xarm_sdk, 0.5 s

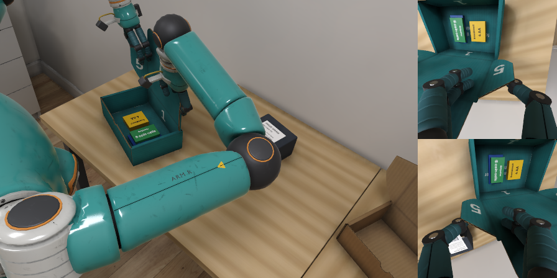R 481 42 186, 21 21 -95, 11 96 24, 53, tips 0 -36 145, 12 34 147, -12 33 146. L 511 267 185, 16 -26 -95, 16 96 -23, 52, tips 0 36 146, 12 -34 146, -12 -32 146. Base. Camera 68 -528 768, 48 51 -71, 78 -62 8
right.set_servo_cartesian([480.6, 41.7, 186.5, 165.8, 10.5, 170.7])
right.set_gripper_position(354)
right.move_thumb(0.0, -36.3, 145.3)
right.move_index(11.5, 33.9, 146.5)
right.move_middle(-11.5, 32.8, 146.1)
left.set_servo_cartesian([511.3, 267.1, 185.2, -166.2, 11.3, 173.0])
left.set_gripper_position(351)
left.move_thumb(0.0, 36.3, 145.9)
left.move_index(11.5, -34.0, 146.1)
left.move_middle(-11.5, -31.8, 145.8)
base.move(0.0, 0.0, 0.0)

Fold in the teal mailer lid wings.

right.set_servo_cartesian([463.9, 83.9, 187.0, 165.5, 7.9, 162.9])
right.set_gripper_position(338)
right.move_thumb(0.0, -32.8, 145.6)
right.move_index(11.5, 34.3, 147.0)
right.move_middle(-11.5, 34.0, 146.3)
left.set_servo_cartesian([484.2, 230.5, 185.1, -165.9, 8.7, 181.2])
left.set_gripper_position(322)
left.move_thumb(0.0, 32.5, 145.0)
left.move_index(11.5, -31.0, 146.1)
left.move_middle(-11.5, -29.7, 145.9)
base.move(-0.1, 0.1, 0.0)
